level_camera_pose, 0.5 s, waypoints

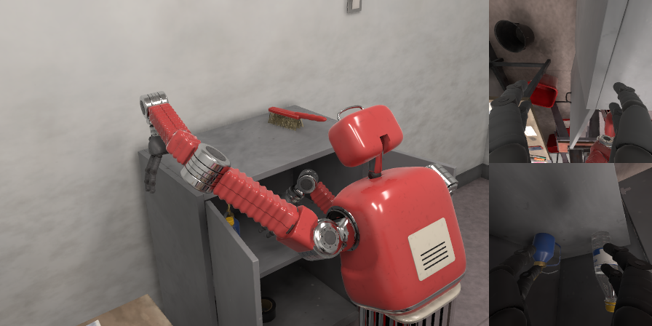R 16 1011 1604, -68 74 5, -3 4 -100, 103, tips 18 -61 147, 18 59 147, -18 59 147, -18 -59 147. L -265 686 1357, 13 97 -19, 83 0 56, 126, tips 18 74 147, 18 -74 147, -18 -74 147, -18 74 147. Camera 1143, -3 43 90, 100 6 0
R504753651432574505497504400103t500500500i500500500m500500500r500500500 L434672589513597481583500556126t500500500i500500500m500500500r500500500

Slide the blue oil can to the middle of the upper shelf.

R494768679420560499501500400107t500499500i500503499m500503499r500497499
